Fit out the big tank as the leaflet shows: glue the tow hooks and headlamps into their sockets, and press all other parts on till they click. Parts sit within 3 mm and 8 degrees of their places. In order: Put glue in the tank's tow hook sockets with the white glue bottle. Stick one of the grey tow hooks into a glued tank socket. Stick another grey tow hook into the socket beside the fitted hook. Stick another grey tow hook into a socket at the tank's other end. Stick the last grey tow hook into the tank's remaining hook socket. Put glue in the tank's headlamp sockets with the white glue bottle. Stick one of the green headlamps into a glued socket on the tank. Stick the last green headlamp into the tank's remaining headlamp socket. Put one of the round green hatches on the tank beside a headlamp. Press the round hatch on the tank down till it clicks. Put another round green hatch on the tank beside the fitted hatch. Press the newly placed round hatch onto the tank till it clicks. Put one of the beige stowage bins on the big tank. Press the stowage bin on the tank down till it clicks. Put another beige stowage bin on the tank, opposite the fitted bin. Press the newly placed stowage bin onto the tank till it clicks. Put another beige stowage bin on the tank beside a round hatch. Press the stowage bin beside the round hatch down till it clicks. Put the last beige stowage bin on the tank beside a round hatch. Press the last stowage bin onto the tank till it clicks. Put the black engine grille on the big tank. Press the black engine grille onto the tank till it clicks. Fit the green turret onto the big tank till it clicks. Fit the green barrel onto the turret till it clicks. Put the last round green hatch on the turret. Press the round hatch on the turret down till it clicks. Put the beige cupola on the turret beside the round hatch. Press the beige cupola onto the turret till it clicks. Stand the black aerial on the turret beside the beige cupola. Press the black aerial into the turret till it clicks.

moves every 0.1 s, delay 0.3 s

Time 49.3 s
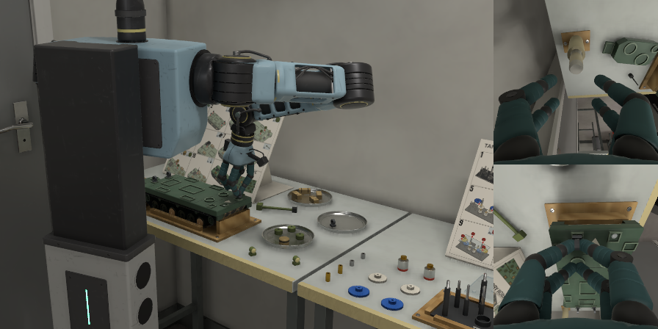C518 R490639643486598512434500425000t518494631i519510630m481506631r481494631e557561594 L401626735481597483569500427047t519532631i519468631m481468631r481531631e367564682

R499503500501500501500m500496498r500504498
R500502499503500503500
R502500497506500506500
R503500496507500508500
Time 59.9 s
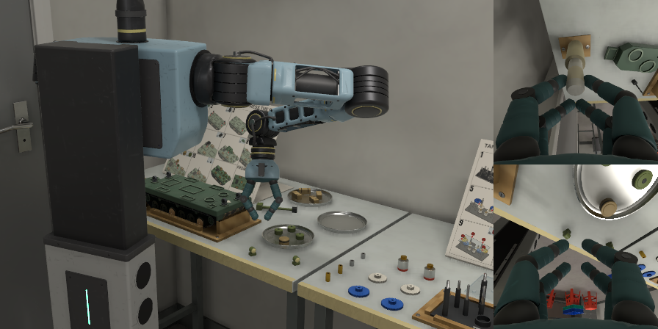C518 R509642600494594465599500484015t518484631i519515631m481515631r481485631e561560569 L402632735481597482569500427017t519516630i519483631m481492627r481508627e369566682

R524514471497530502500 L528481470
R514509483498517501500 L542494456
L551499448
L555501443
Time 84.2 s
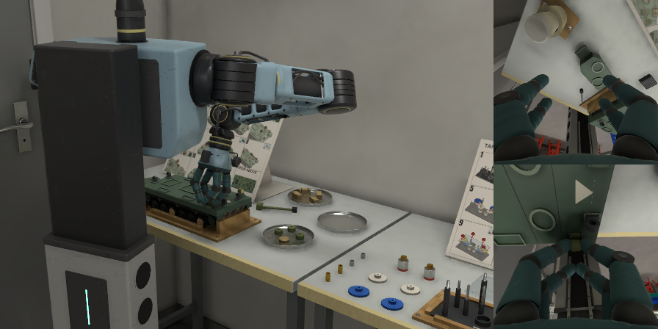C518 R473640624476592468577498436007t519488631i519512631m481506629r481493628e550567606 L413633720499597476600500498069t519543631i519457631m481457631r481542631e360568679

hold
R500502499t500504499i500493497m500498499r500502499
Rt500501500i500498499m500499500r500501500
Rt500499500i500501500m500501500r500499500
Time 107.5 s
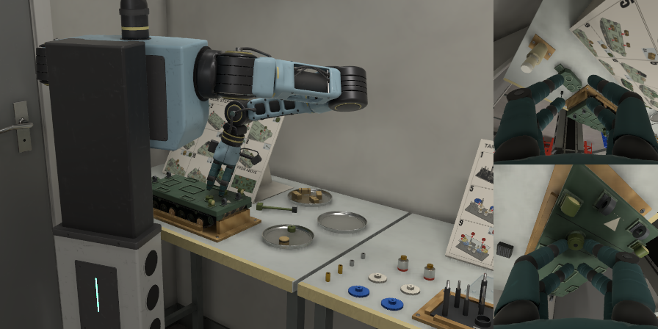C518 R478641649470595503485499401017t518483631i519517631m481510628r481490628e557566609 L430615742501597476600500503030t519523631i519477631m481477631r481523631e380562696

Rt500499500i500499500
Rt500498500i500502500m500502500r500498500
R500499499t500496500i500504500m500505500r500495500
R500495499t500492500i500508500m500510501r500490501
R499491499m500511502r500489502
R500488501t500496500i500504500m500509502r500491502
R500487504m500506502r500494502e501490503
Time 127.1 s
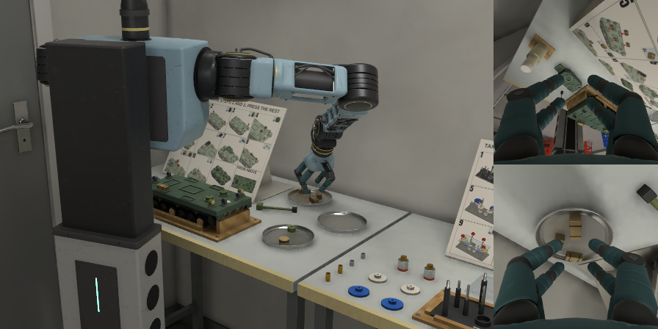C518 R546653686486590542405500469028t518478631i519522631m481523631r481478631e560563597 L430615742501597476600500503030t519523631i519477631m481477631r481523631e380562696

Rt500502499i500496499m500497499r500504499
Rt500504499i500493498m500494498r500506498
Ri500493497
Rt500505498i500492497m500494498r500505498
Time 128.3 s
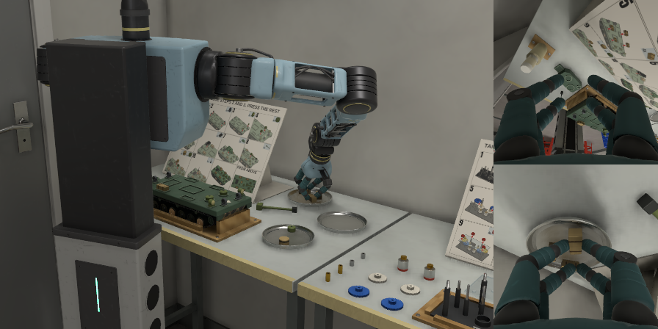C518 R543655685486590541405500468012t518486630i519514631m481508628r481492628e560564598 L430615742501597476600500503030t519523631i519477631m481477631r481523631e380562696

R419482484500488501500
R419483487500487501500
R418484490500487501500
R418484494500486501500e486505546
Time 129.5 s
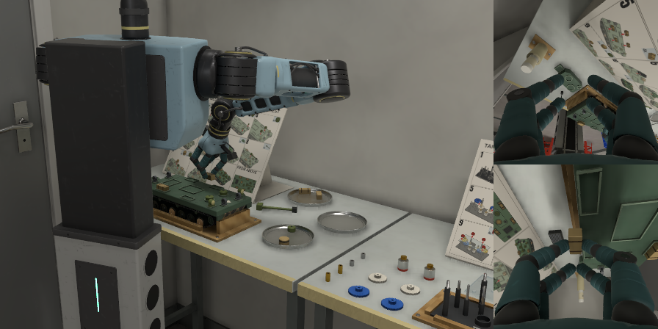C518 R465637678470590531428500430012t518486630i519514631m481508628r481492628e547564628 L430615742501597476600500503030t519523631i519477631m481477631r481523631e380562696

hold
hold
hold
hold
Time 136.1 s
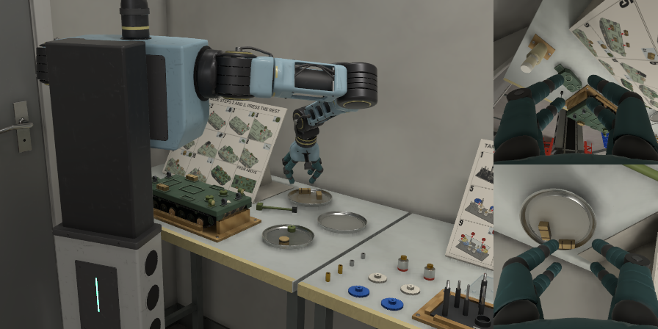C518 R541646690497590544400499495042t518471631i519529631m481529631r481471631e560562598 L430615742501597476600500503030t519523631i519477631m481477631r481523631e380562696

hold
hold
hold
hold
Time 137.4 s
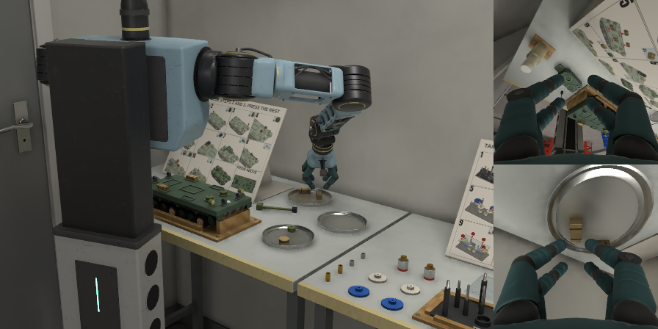C518 R552654696501590544400500502020t518482631i519518631m481518631r481482631e558565606 L430615742501597476600500503030t519523631i519477631m481477631r481523631e380562696

Rt500504499i500494498m500494498r500506498
Ri500493498m500494498
Rt500504499
Rt500504499
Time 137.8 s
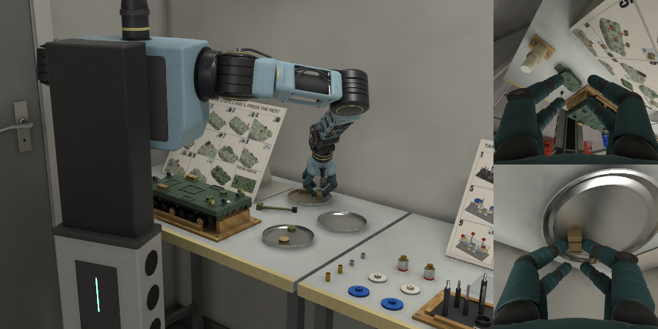C518 R552658696500590544400500501014t518484630i519515630m481514630r481486630e557567607 L430615742501597476600500503030t519523631i519477631m481477631r481523631e380562696

Rr500502500
R494496495500499500500m500499500
R484489490500497500500t500505499
R469484481500493500500
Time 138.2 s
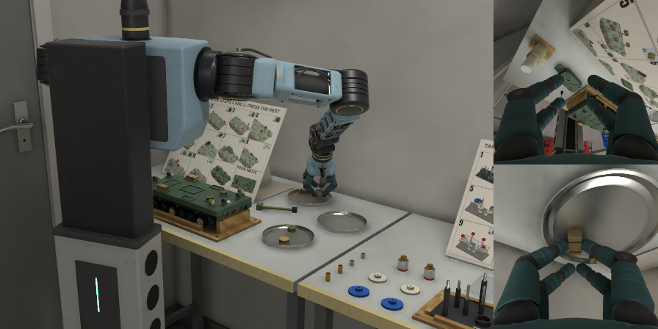C518 R552658696500590544400500501012t518485630i519514630m481508628r481491628e557567607 L430615742501597476600500503030t519523631i519477631m481477631r481523631e380562696

R454481473500489500500
R442481466500486500500i500492498m500499500
R437481464500484500500e505491481
R435481465500483500500
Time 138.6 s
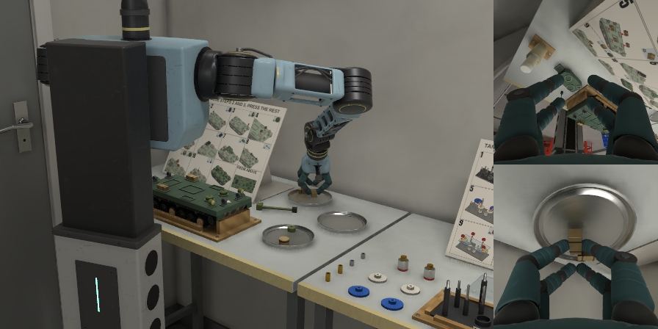C518 R546655692498590544400500496012t518486631i519514630m481508629r481493629e558566604 L430615742501597476600500503030t519523631i519477631m481477631r481523631e380562696

R434482466499482501500
R432482468499481501500
R432482469499480501500
R431481472499478501500e498500512
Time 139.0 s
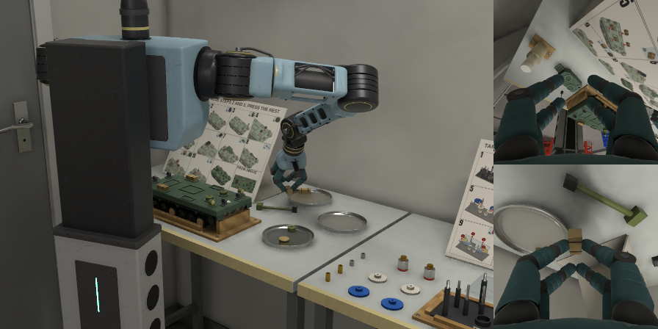C518 R524648680491590544403501478012t518486631i519514631m481508629r481492629e560563596 L430615742501597476600500503030t519523631i519477631m481477631r481523631e380562696

R430481475500476501500e495500522
R431482480500475500500e493499532
R433484486500474500500e490499540
R443490492499476500500
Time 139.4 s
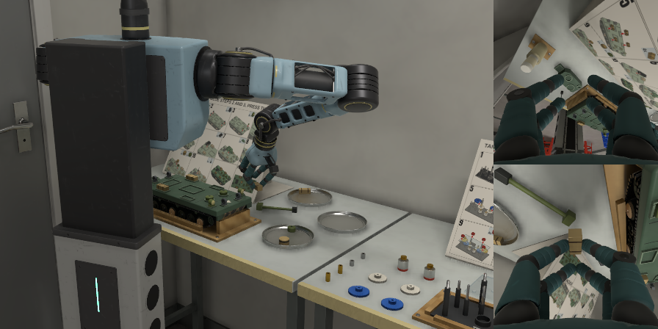C518 R501642670480590539411500455012t518486631i519514631m481508629r481492629e560563596 L430615742501597476600500503030t519523631i519477631m481477631r481523631e380562696

R457499497499480501500
R474504499500487501500
R487504499500493501500
hold
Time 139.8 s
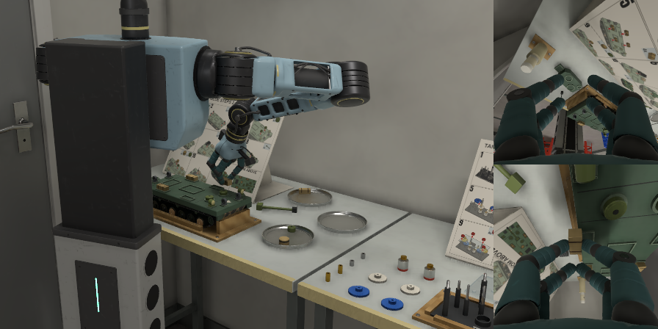C518 R479637665470590532428501431012t518486631i519514631m481508629r481492629e557563608 L430615742501597476600500503030t519523631i519477631m481477631r481523631e380562696

hold
hold
hold
R501500499499500501500
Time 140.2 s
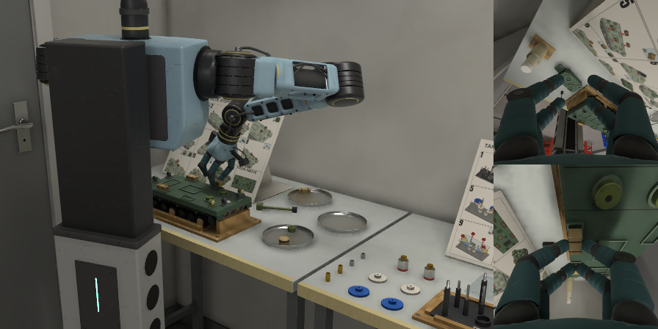C518 R474638665467590529434500425012t518486631i519514631m481508629r481492629e555564614 L430615742501597476600500503030t519523631i519477631m481477631r481523631e380562696

R501501499498500502500
hold
R500502499
R499503499
R498503500
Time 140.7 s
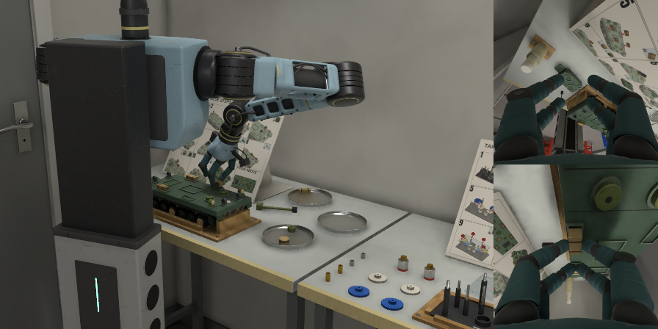C518 R474638665466590528434498425012t518486631i519514631m481508629r481492629e555564614 L430615742501597476600500503030t519523631i519477631m481477631r481523631e380562696

R498503500
R499502500
hold
hold
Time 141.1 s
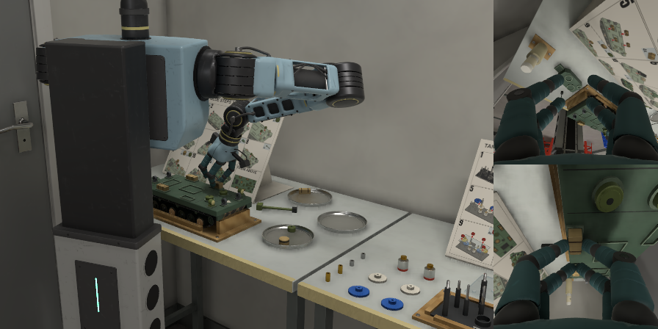C518 R474639665465590527434497425012t518486631i519514631m481508629r481492629e555564614 L430615742501597476600500503030t519523631i519477631m481477631r481523631e380562696

hold
hold
hold
R499500499
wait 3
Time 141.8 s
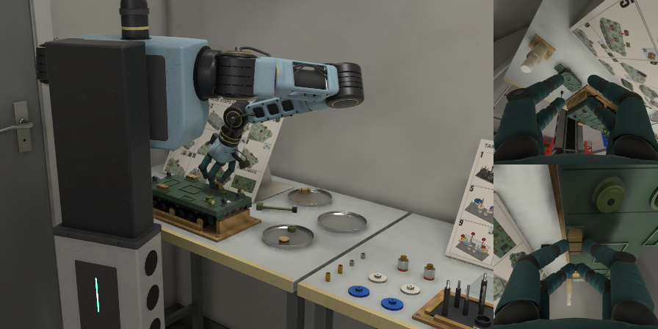C518 R474640665465590527434497425012t518486631i519514631m481508629r481492629e555564614 L430615742501597476600500503030t519523631i519477631m481477631r481523631e380562696

R499501499t500502500i500496499
Rt500501500i500501500
Rt500498500i500502500m500502500r500498500
R499499500t500496500i500504500m500505500r500495500
R499495500t500492500i500507500m500510501r500490501
R499490500m500511502r500489502
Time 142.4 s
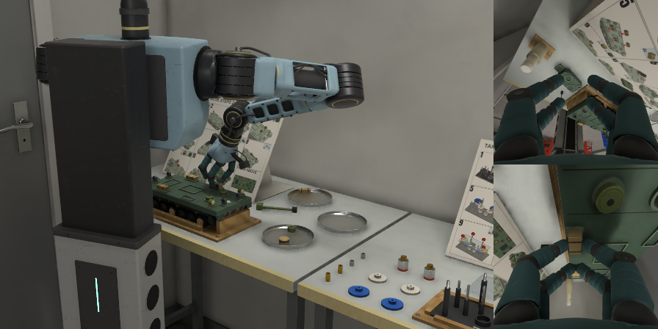C518 R474640665465590527434497425013t518485631i519515631m481508629r481492629e555565614 L430615742501597476600500503030t519523631i519477631m481477631r481523631e380562696

R501487500t500497500m500509502r500491502
R503487502m500506501r500494501
R507490506501500499500e501491500
R510495510502501498500
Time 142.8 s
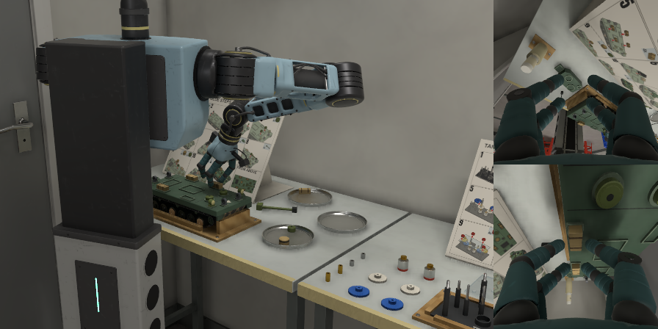C518 R474638666465590527434497425027t518478631i519521631m481517630r481483630e555564614 L430615742501597476600500503030t519523631i519477631m481477631r481523631e380562696

R509500509m500501500
R506504506
R503507502
R501510500
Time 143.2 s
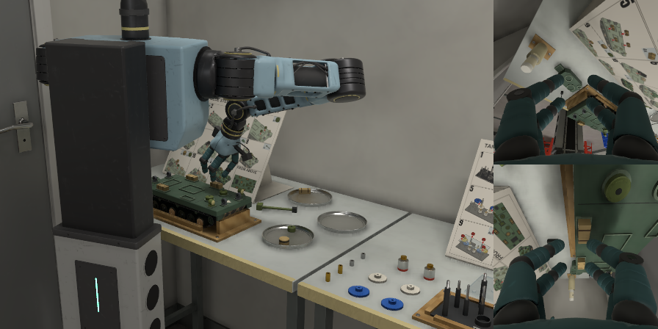C518 R476635668467590529434499425028t518478631i519522631m481521631r481479631e556561613 L430615742501597476600500503030t519523631i519477631m481477631r481523631e380562696

R500510499
R500512499
R501512500
R502509500i500503503
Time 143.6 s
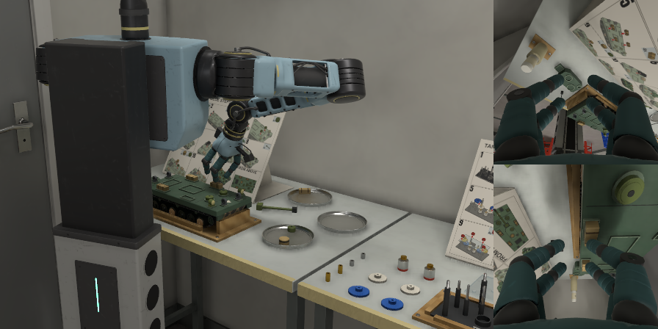C518 R477637669467590529434499425027t518478631i519521630m481521631r481479631e556562613 L430615742501597476600500503030t519523631i519477631m481477631r481523631e380562696

R502502501i500504504
R502494501i500505504
R502493500i500505504
Ri500504503
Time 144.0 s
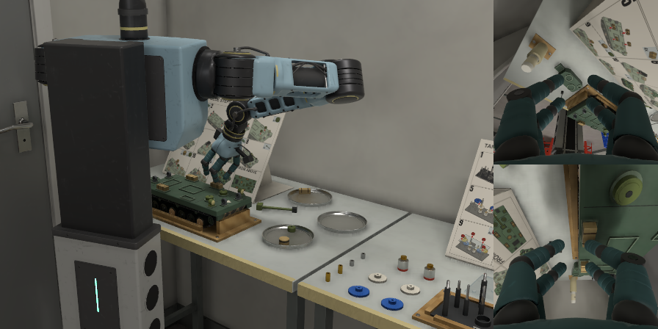C518 R477637669466590528434498425025t518478631i519519628m481521631r481479631e555562614 L430615742501597476600500503030t519523631i519477631m481477631r481523631e381562696

R499497498i500499500
Ri500498499
Ri500498498
R500498498t500494500i500505499m500506501r500494501
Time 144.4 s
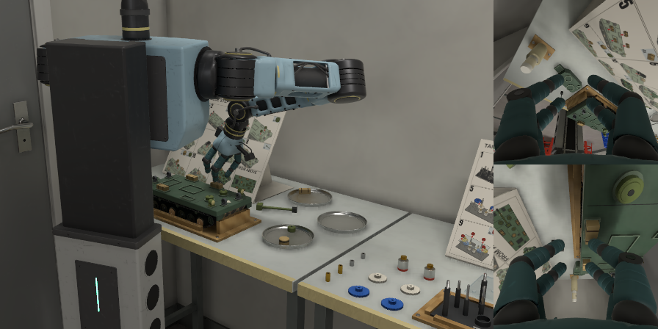C518 R478636670467590529433499425030t518478631i519524633m481521631r481479631e556562613 L430615742501597476600500503030t519523631i519477631m481477631r481523631e380562696

R501488489t500483500i500517499m500518500r500482500
R504479477r500483500e508488481
R515478462m500512500r500488500
R530486456i500505500
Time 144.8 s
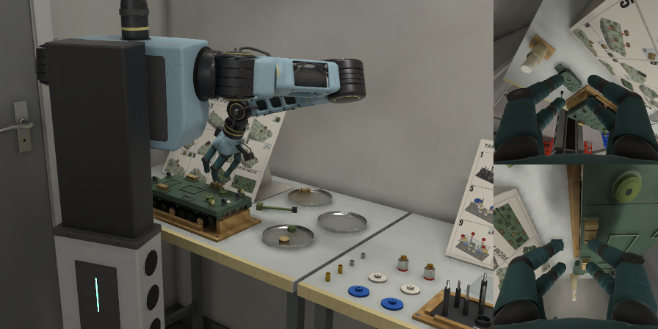C518 R477635669467590529434500425034t518475631i519525631m481524631r481476631e556562613 L430615742501597476600500503030t519523631i519477631m481477631r481523631e380562696

R548497474
R560506501
R564511527
R563512541
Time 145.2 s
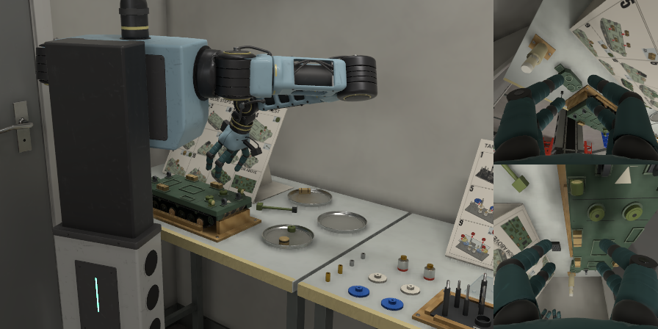C518 R484629657467590530433500425061t518461631i519539631m481538631r481462631e560558600 L430615742501597476600500503030t519523631i519477631m481477631r481523631e380561696

R560511549e499497519
R557511552
R555511554
R553511555
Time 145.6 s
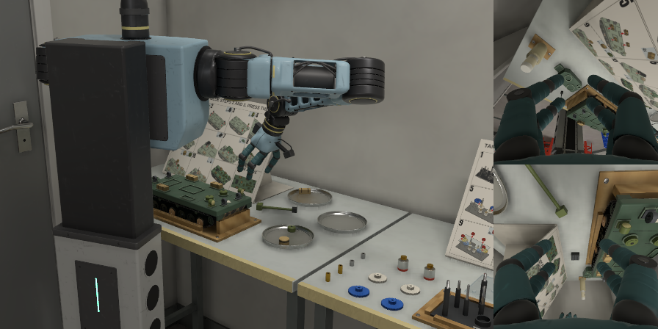C518 R506632666466590529434499425062t518461631i519539631m481539631r481461631e562557588 L430615742501597476600500503030t519523631i519477631m481477631r481523631e381562696

R552512557
R549514556500504498500
R543518551500512497500
R534521542498523496500
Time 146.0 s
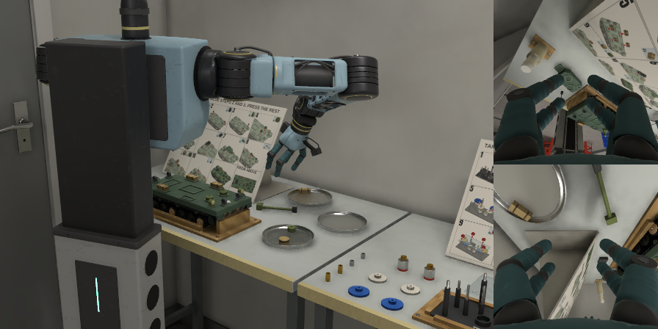C518 R526637686466590528434499425062t518461631i519539631m481539631r481461631e560558599 L430615742501597476600500503030t519523631i519477631m481477631r481523631e380562696

R521522526496536495500
R508520512494547495500e491491521
R500516503493552495500
R497512500493551496500
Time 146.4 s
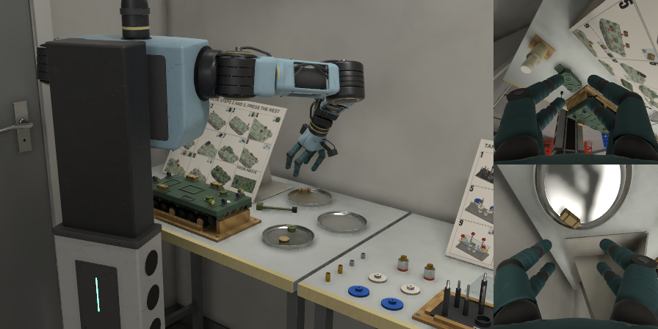C518 R541643703473591531423498437062t518461631i519539631m481539631r481461631e555562614 L430615742501597476600500503030t519523631i519477631m481477631r481523631e380562696

R498507500495535497500
R498503500498518499500
R499501499
R499500498500501500500
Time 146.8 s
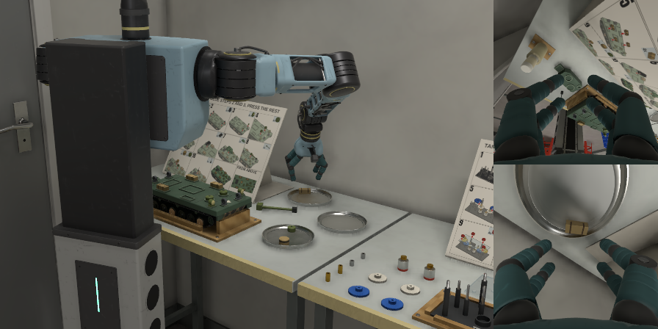C518 R542649705497595532400499491062t518461631i519539631m481539631r481461631e552559620 L430615742501597476600500503030t519523631i519477631m481477631r481523631e380562696

hold
hold
R499499499
hold
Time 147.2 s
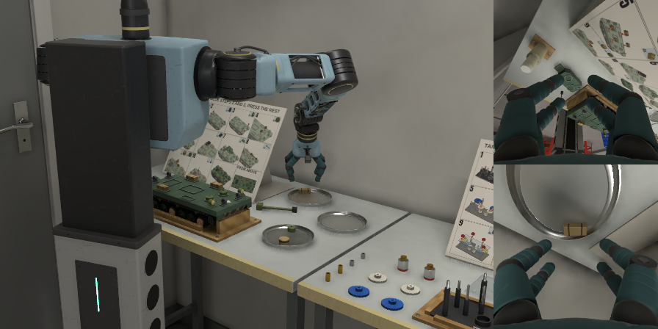C518 R542650705500595531400500501062t518461631i519539631m481539631r481461631e551558622 L430615742501597476600500503030t519523631i519477631m481477631r481523631e380562696

hold
R499498498
hold
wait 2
R500510499t500505500i500494500m500494500r500505500
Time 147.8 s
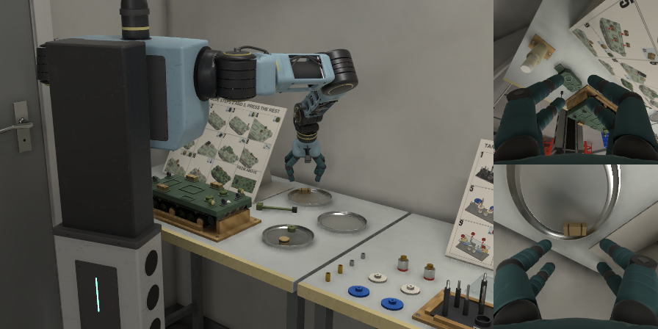C518 R542650705500595531400500501062t518461631i519539631m481539631r481461631e551558622 L430615742501597476600500503030t519523631i519477631m481477631r481523631e380562696

R500520499i500490500m500490500
R500522499t500505500i500495500m500495500r500505500
R500517499t500505500i500495500m500495500r500505500
Rt500505500i500497500m500497500r500505500
R499503498t500502500m500496500r500503500
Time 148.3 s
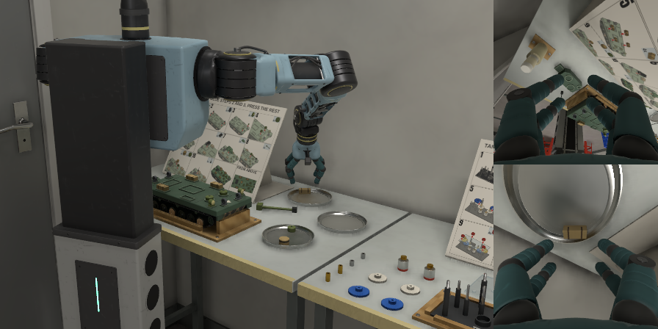C518 R542653705500595531400500500054t518465631i519535631m481535631r481464631e551560623 L430615742501597476600500503030t519523631i519477631m481477631r481523631e380562696

Rt500505499i500491498m500491498r500508498
Rt500506499i500490498m500490498r500509498
Rt500501500i500501500m500501500r500501500
R499500499t500504501i500498501m500498501r500503501
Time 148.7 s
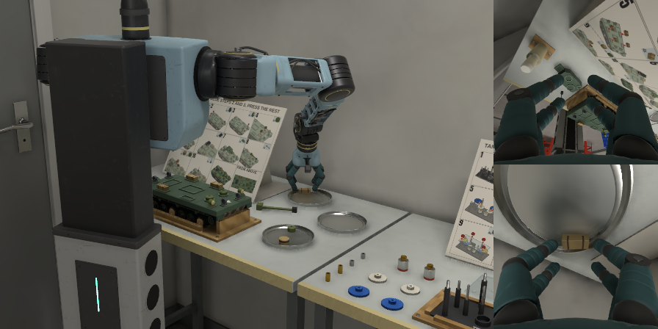C518 R542657705500595531400500500044t518470631i519530631m481530631r481469631e550562624 L430615742501597476600500503030t519523631i519477631m481477631r481523631e380562696

R499502499t500500501i500500501m500500501r500500501
R499504499t500504499i500493499m500493499r500506499
Rt500506498i500489497m500489497r500510497
R500502499
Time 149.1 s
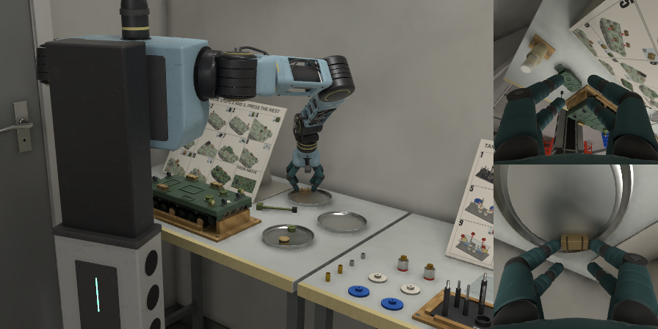C518 R542657705500595531400500501036t518473631i519526631m481525631r481474631e550562624 L430615742501597476600500503030t519523631i519477631m481477631r481523631e380562696

Rt500507499i500490498m500493498r500507499
hold
hold
hold
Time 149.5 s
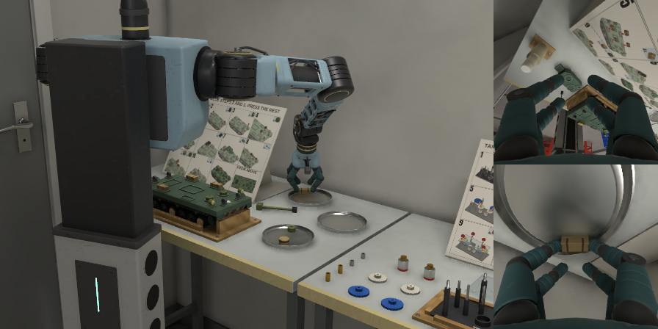C518 R542658705500595531400500501031t518475630i519523630m481516629r481482629e549563624 L430615742501597476600500503030t519523631i519477631m481477631r481523631e380562696

Rt500505499m500501500r500499500
R499498499t500504499i500492498m500502501r500497500
R499486498t500503500i500493499m500503502r500496501
R499471494500499500500t500503499i500494499m500503501
R497457479500496500500t500505499i500492498m500501500r500499500
R493452463499491500500t500505499i500493498
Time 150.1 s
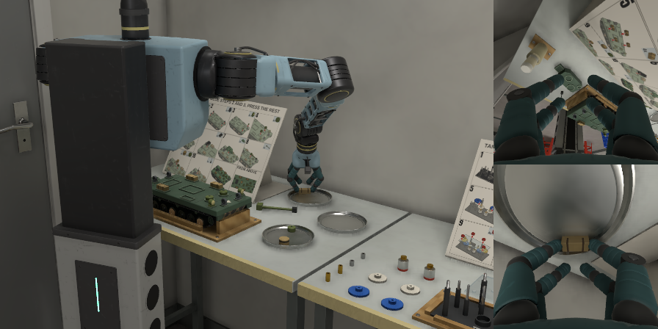C518 R542658705500595531400500501032t518476631i519524631m481514629r481484629e549563624 L430615742501597476600500503030t519523631i519477631m481477631r481523631e380562696

R486458450500480500500i500492498m500499500r500501500
R479467444499469500500t500506498i500490497m500498499r500502499e518483449
R471477444499461501500m500497499r500503499
R464482448499457501500t500506499
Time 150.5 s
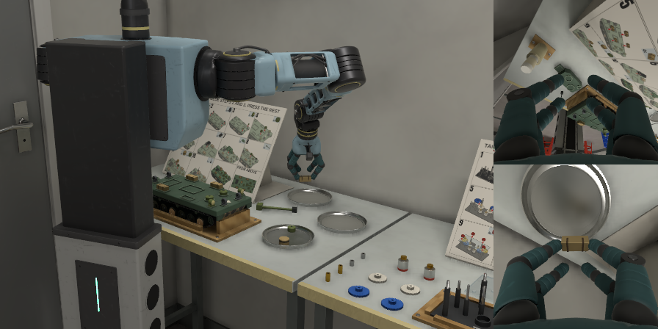C518 R541644697499595531400501494032t518475631i519523631m481515629r481483629e555555616 L430615742501597475600500503030t519523631i519477631m481477631r481523631e380562696

R458486453499456501500m500499500
R453488456499455501500t500506499
R449489459499456500500
R446491461499456501500t500505499i500492498m500501500r500498501e500498499
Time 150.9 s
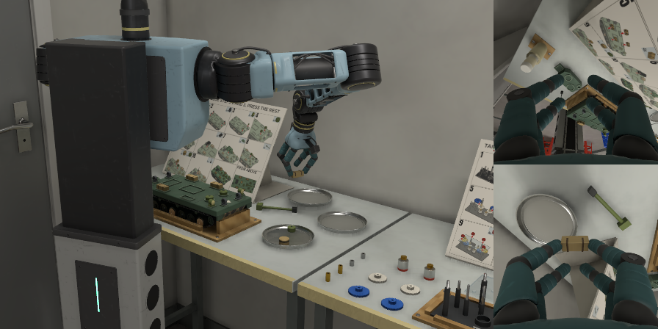C518 R531636678485595527413501451031t518475631i519523631m481513628r481485628e561551598 L430615742501597476600500503030t519523631i519477631m481477631r481523631e380562696

R444493464499457501500t500504499i500493499m500502501r500497501e499496509
R442494465499457501500i500494499m500503501e496494521
R439495467499458500500t500503499m500503501r500497501
R438496470499458500500
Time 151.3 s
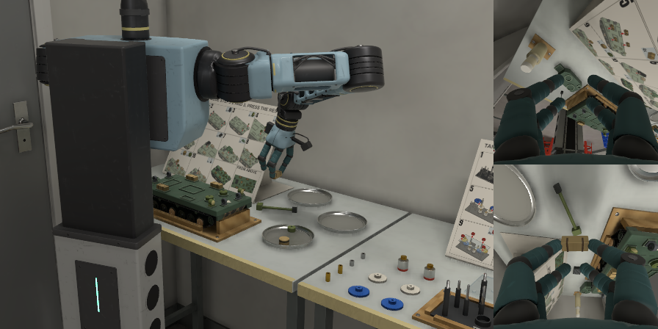C518 R513632664474595516450501413031t518475631i519523631m481513629r481485629e561551592 L430615742501597476600500503030t519523631i519477631m481477631r481523631e380562696

R436498471499459501500t500504499i500493498m500501500r500499500
R434499473499459501500t500506499i500491497m500498499r500503499
R434501474499460501500i500490497m500496499r500504499
R434503475500460501500t500508499i500489497m500496499r500504499
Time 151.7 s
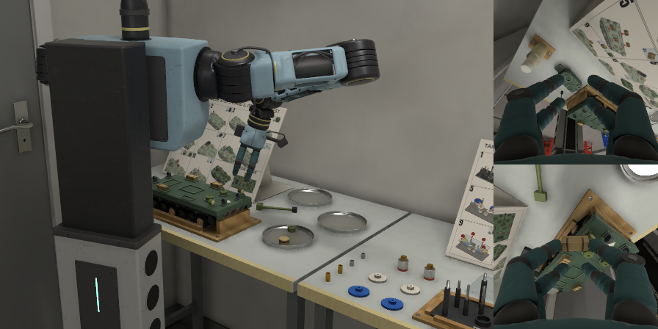C518 R492631653470595501498500400032t518475631i519523631m481516630r481482630e560549601 L430615742501597476600500503030t519523631i519477631m481477631r481523631e380562696

R436507478500460501500
R442511480500462501500t500506499i500490498m500499500r500501500e451509560
R457516486500469501500t500505499i500492499m500502501r500498501
R475519491500478501500t500503499i500494499m500504501r500496501
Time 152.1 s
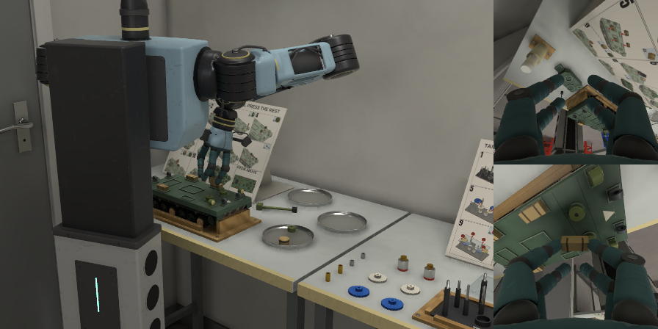C518 R470631644474595486545499411031t518476631i519523631m481513629r481485629e551549622 L430615742501597476600500503030t519523631i519477631m481477631r481523631e380562696

R489515495500487501500i500495498m500505501r500495501
R497508497t500502499i500495498r500495501
Ri500496499m500504501
Rt500504499i500493498m500499500r500501500
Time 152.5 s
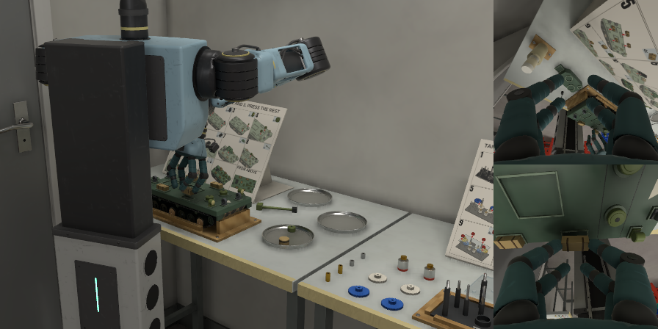C518 R456637640480595477573499432032t518475631i519524631m481515629r481483629e536552639 L430615742501597476600500503030t519523631i519477631m481477631r481523631e380562696

Rt500507499i500489498m500495499r500506499
Ri500488497m500494498
Rt500508498m500495498
R501500499t500506499i500491498m500499500r500501500
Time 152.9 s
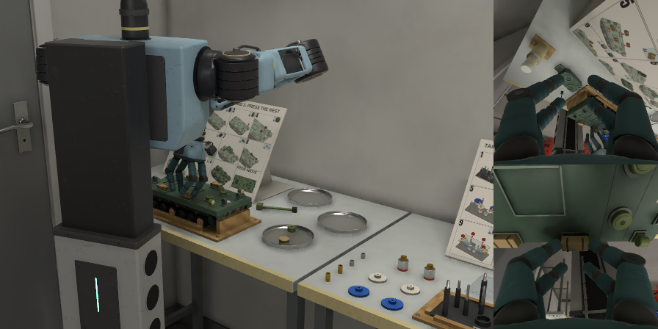C518 R456638639480595476575499434032t518475631i519523631m481517630r481481630e535554640 L430615742501597476600500503030t519523631i519477631m481477631r481523631e380562696

Rt500505499i500493498m500502501r500498500
Rt500503500i500494499m500504502r500496501
Ri500495499m500505501r500495501
Rt500503499i500496499m500504501r500496501
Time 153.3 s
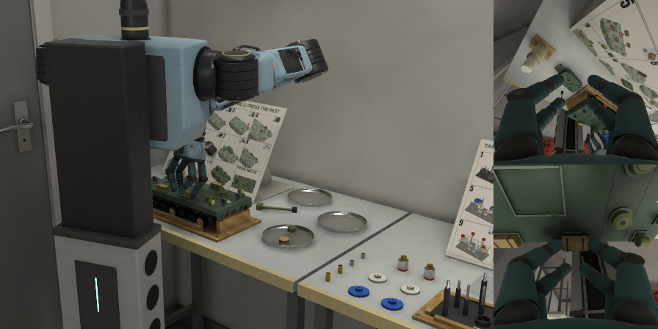C518 R456638639480595476575499434031t518475631i519523631m481513629r481485629e535554640 L430615742501597476600500503030t519523631i519477631m481477631r481523631e380562696

Rt500503499m500503501r500497501
Rt500502499i500497499r500497500
R501500499500500501500t500503499i500495499r500499500
R502499499501501501500t500504499i500493498m500498499r500502499
